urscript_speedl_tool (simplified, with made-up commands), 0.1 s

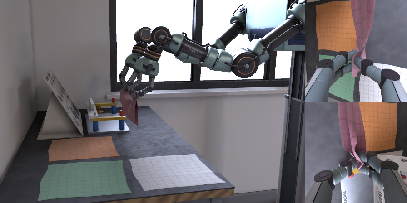R -102 207 1346, -27 93 -27, -92 -33 -22, 0, tips 0 -4 145, 12 8 148, -12 10 143. L -59 205 1162, -36 92 11, 92 33 22, 0, tips 0 5 144, 12 -5 148, -12 -9 143. Base. Camera 426, 0 19 98, 100 -1 0

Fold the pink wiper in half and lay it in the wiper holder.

right: speedl(in_tool([-0.002, 0.049, 0.018, -0.25, -0.02, -0.03]), a=5)
right: rq_move(255)
right: set_thumb([0.000, 0.000, 0.000])
right: set_index([0.000, 0.000, 0.000])
right: set_middle([0.000, 0.000, 0.000])
left: speedl(in_tool([-0.003, -0.046, 0.017, 0.25, 0.00, 0.06]), a=5)
left: rq_move(255)
left: set_thumb([0.000, 0.000, 0.000])
left: set_index([0.000, 0.000, 0.000])
left: set_middle([0.000, 0.000, 0.000])
set_base([0.000, 0.000, 0.00])
